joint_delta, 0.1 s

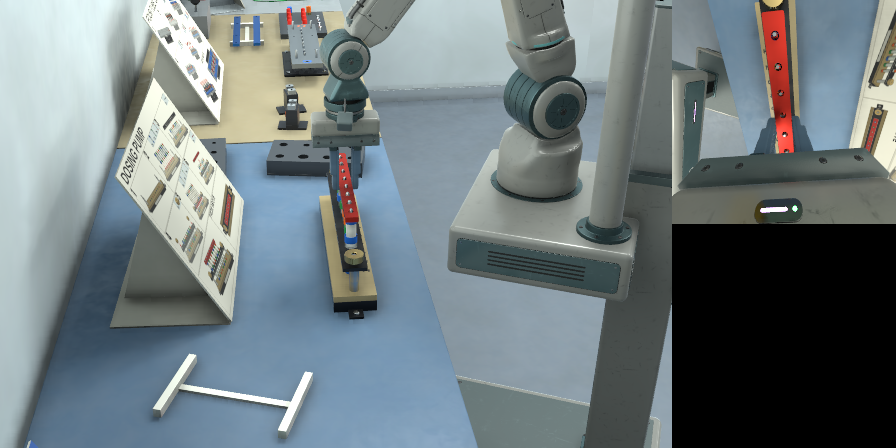R joints -40 11 -4 129 2 39 100, 353 218 146, 0 1 -100, 91 42 0, 21. Torso joints 500. Base. Camera -135 1564 844, 31 -82 -48, -94 -35 -1

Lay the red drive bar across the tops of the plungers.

R500501500503500496499519 B500500500
